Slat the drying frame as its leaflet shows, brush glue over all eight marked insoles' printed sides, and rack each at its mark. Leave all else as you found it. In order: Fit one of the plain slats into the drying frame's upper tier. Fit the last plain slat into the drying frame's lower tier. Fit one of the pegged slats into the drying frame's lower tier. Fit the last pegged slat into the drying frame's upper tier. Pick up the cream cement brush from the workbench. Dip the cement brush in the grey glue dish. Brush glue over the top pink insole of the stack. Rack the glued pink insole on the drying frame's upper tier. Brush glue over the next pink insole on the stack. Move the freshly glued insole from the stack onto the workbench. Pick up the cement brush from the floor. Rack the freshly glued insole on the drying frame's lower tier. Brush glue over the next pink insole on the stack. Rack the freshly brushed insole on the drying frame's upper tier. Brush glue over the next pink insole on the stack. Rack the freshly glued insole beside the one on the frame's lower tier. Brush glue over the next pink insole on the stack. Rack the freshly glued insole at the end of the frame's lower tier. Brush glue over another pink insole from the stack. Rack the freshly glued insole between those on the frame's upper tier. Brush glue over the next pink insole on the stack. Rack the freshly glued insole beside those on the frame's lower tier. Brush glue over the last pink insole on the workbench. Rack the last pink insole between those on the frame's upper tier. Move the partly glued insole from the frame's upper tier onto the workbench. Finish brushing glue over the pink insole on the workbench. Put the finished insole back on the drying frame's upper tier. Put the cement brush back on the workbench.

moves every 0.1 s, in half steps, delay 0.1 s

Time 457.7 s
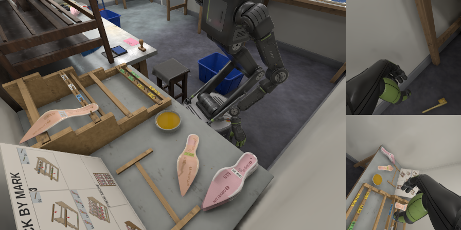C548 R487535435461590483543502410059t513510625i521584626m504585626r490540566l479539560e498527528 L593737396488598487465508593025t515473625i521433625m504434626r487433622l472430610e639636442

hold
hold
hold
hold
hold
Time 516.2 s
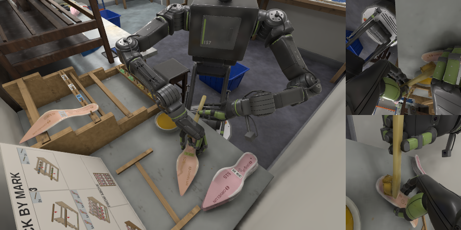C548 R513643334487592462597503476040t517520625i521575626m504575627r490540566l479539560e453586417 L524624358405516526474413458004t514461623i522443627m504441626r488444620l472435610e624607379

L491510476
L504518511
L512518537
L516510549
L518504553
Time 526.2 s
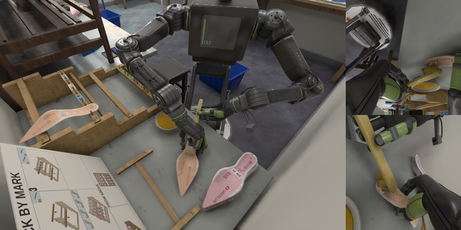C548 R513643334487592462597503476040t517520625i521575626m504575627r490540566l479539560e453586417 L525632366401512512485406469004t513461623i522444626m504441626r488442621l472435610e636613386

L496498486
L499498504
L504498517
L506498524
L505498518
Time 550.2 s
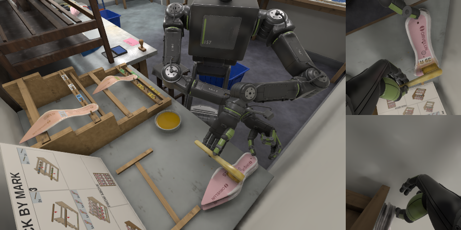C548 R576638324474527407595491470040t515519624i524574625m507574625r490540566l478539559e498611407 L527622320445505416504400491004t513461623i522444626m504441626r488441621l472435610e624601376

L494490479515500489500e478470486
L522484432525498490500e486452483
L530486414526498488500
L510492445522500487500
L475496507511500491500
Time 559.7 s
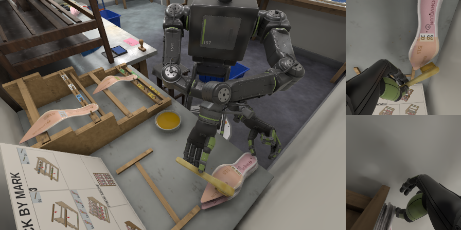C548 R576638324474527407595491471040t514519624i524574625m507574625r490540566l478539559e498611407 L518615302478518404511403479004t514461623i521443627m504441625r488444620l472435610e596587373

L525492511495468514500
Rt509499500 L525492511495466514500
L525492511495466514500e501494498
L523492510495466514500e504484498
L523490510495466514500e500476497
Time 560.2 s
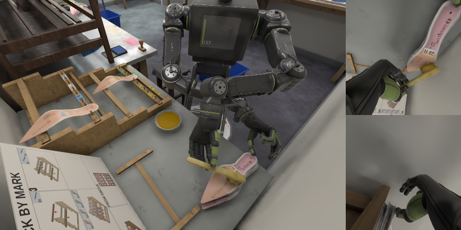C548 R576638324474527407595491470040t514519624i524574625m507574625r490540566l478539559e498611407 L526613304506512401531405490004t513461623i521444627m504442626r488444620l472435610e597587372

L523490510495466514500e498482499
L523490510495468514500e498484499
L522492511495468514500e496482499
L523490510495466514500e494484500
L523490510495466514500e492486501
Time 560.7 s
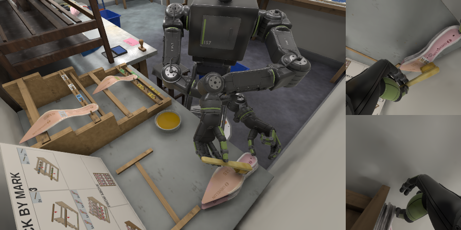C548 R576638324474527407595491470040t514519624i524574625m507574625r490540566l478539559e498611407 L534610307535511407545411507004t513461623i521444627m504442626r488444620l472435610e597582372

L525490508495466514500e492482501
L525490508495466514500e496486502
L526490507494468516500
L525496508495468514500e492496501
L527502508495466514500e492490501
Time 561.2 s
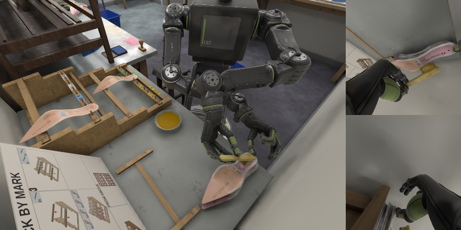C548 R576638324474527407595491470040t514519624i524574625m507574625r490540566l478539559e498611407 L542609309560514421552419526004t513461623i521444627m504442626r488444620l472435610e595579372

L527508508495468514500e497494500
L523510507495476512500e500508500
L517508504496482507500e502512501
L509504505e497504500
L502502504
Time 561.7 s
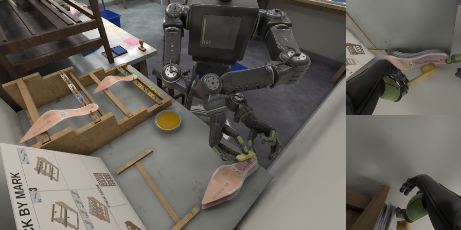C548 R576638324474527407595491470040t514519624i524574625m507574625r490540566l478539559e498611407 L548611311574517435553425540004t513461623i521444627m504442626r488444620l472435610e595579372

L499498502500500500500
hold
hold
hold
hold
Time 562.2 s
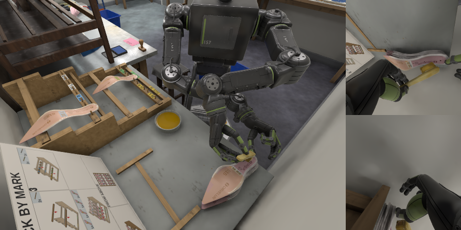C548 R576638324474527407595491470040t514519624i524574625m507574625r490540566l478539559e498611407 L548611311574517435553425540004t513461623i521444627m504442626r488444620l472435610e595579372

hold
hold
hold
hold
hold
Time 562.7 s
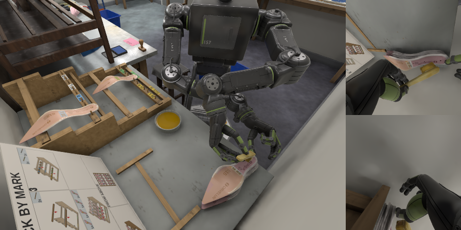C548 R576638324474527407595491470040t514519624i524574625m507574625r490540566l478539559e498611407 L548611311574517435553425540004t513461623i521444627m504442626r488444620l472435610e595579372

hold
hold
hold
hold
hold
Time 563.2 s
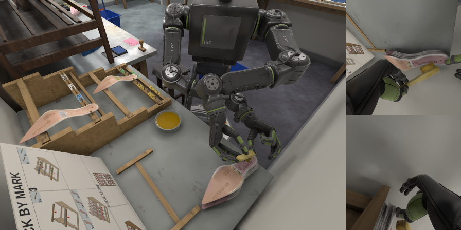C548 R576638324474527407595491470040t514519624i524574625m507574625r490540566l478539559e498611407 L548611311574517435553425540004t513461623i521444627m504442626r488444620l472435610e595579372

hold
hold
Rt510500501
hold
hold
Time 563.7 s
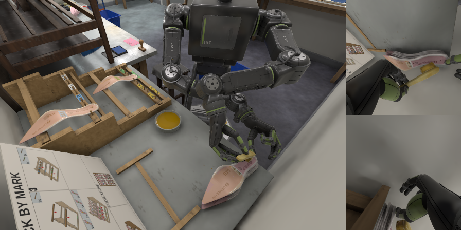C548 R576638324474527407595491470040t514520625i524574625m507574625r490540566l478539559e498611407 L548611311574517435553425540004t513461623i521444627m504442626r488444620l472435610e595579372

hold
hold
hold
Rt509499500
hold
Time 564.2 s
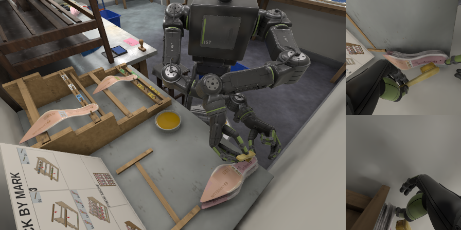C548 R576638324474527407595491470040t514520625i524574625m507574625r490540566l478539559e498611407 L548611311574517435553425540004t513461623i521444627m504442626r488444620l472435610e595579372

hold
L500508506502500504500
Rt509498500 L498518509502502507500
L493524502
L484520488
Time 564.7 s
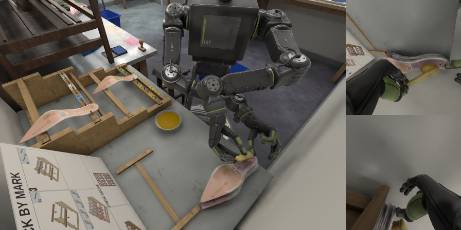C548 R576638324474527407595491470040t514519624i524574625m507574625r490540566l478539559e498611407 L547615311572520434556427539004t513461623i521444627m504442626r488444620l472435610e596581372

Rt509499500 L465508470
L449492455
L443478453
L446474458
L475482483i500507498e460478518
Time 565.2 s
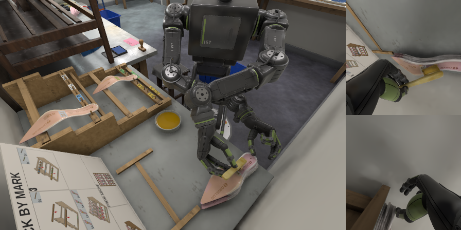C548 R576638324474527407595491470040t514519624i524574625m507574625r490540566l478539559e498611407 L535613300573520435555426539003t512462623i521445626m504442626r488441621l472435610e575579379

L517500517
L548512536
L559516548
L545514542
L500502500
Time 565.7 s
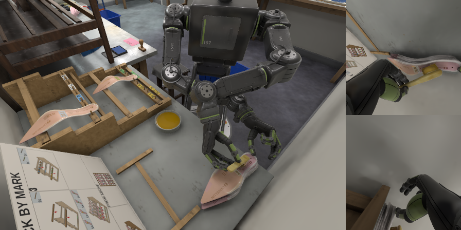C548 R576638324474527407595491470041t514519624i524574625m507574625r490540566l478539559e498611407 L544616309572520434556427538004t512462623i521445627m504442626r488442621l472435610e592579373

L458490463
Rt510500500 L443480456
L449476461
L484486488
L525502520
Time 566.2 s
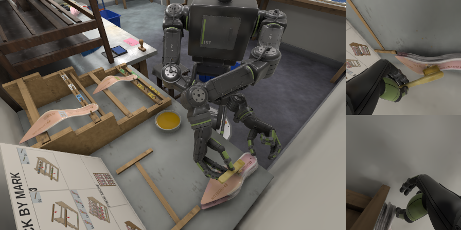C548 R576638324474527407595490470039t514520624i524574625m507574625r490540566l478539559e498611407 L534612300573520434555426539003t512462623i521445627m504442626r488441621l472435610e575578379

L555514537
L563518547
L542512531
L493500486
L456488456
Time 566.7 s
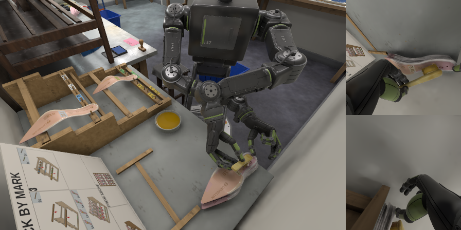C548 R576638324474527407595491470041t514518624i524574625m507574625r490540566l478539559e498611407 L544616306572520434556427539004t512462623i521445627m504442626r488442621l472435610e590579373

Rt510500501 L449480452
L456476459
L489488491
L524504524
L551514539
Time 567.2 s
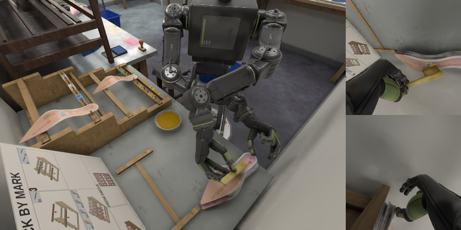C548 R576638324474527407595490471039t514520625i524574625m507574625r490540566l478539559e498611407 L538613300573520434555426539003t512462623i521445627m504442626r488442621l472435610e580578376

L559516548
L539512534
Rt509499500 L489500491
L453488459
L444480454
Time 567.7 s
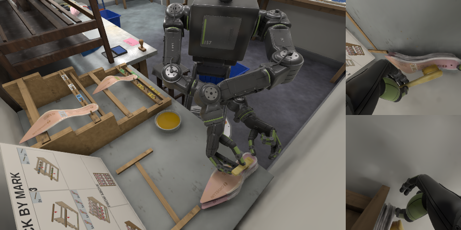C548 R576638324474527407595491470041t514519625i524574625m507574625r490540566l478539559e498611407 L542615302573520434555426539004t512462623i521445627m504442626r488442621l472435610e585579375

L455478463
L492488491
L531504519
Rt509499499 L559514536
L567518545
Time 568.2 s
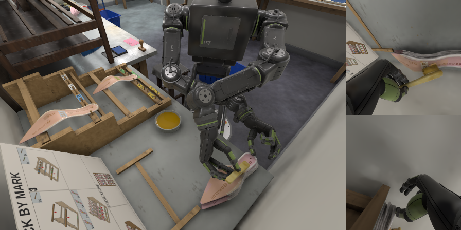C548 R576638324474527407595491471040t514519624i524574625m507574625r490540566l478539559e498611407 L542614301572520434556426539003t512462623i521445627m504442626r488442621l472435610e587579374

Rt509499500 L539512526
L486500483
L462492467
L475494483
Rt509500500
